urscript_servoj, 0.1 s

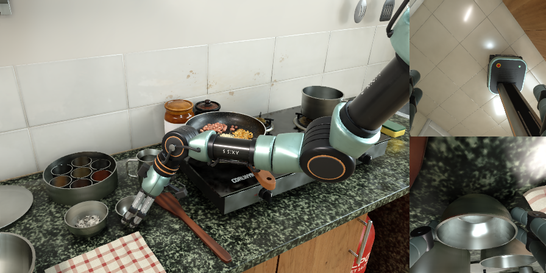R joints 16 20 68 -150 55 69, 611 -378 31, 52 9 -85, -17 99 0, 82, tips 0 -52 145, 12 46 147, -12 48 147. L joints -11 138 120 -51 57 -66, 411 362 408, 0 0 -100, 0 -100 0, 126, tips 0 75 145, 12 -74 147, -12 -74 147. Torso joints 881. Camera 263 260 599, 23 -86 -45, -97 -26 1
servoj([0.2724, 0.3514, 1.1847, -2.6103, 0.9539, 1.1986]) # right
rq_move(89) # right
set_thumb([0.000, -0.052, 0.145]) # right
set_index([0.012, 0.046, 0.147]) # right
set_middle([-0.012, 0.048, 0.147]) # right
servoj([-0.1997, 2.4143, 2.1031, -0.8886, 0.9975, -1.1568]) # left
rq_move(0) # left
set_thumb([0.000, 0.075, 0.145]) # left
set_index([0.012, -0.074, 0.147]) # left
set_middle([-0.012, -0.074, 0.147]) # left
set_torso([0.881])

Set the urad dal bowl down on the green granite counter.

servoj([0.2701, 0.3541, 1.2029, -2.6133, 0.9682, 1.2081]) # right
rq_move(48) # right
set_thumb([0.000, -0.060, 0.145]) # right
set_index([0.012, 0.059, 0.147]) # right
set_middle([-0.012, 0.059, 0.147]) # right
